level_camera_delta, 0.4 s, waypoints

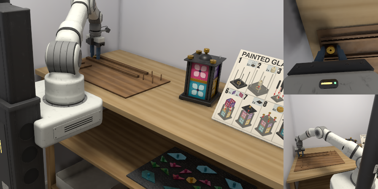R -234 604 1941, 0 100 0, 74 0 -67, 39. Base. Camera 626, 2 39 92, 100 -6 0

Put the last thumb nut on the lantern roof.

R501500501500500500461 B500500500
